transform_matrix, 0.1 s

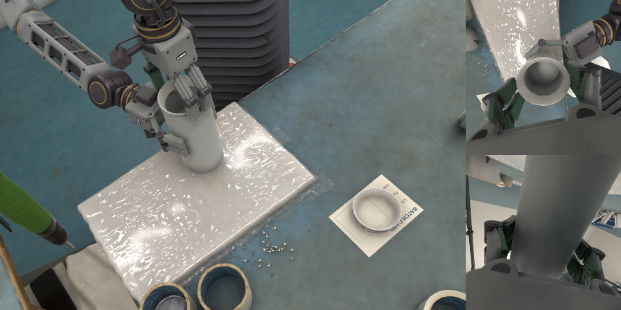R 596 27 112, 41 91 1, -91 41 0, 89. L 593 20 209, 0 0 -100, -64 -77 1, 88. Camera 1044 241 742, -52 -18 -84, -14 98 -12
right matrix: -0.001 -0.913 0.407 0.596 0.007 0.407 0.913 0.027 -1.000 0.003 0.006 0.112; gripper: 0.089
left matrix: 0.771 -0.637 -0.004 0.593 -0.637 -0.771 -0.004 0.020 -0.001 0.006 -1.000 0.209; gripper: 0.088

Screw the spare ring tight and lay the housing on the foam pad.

right matrix: -0.003 -0.914 0.405 0.596 0.009 0.405 0.914 0.027 -1.000 0.007 0.007 0.112; gripper: 0.079
left matrix: 0.771 -0.637 -0.005 0.592 -0.637 -0.771 -0.003 0.019 -0.002 0.006 -1.000 0.208; gripper: 0.099
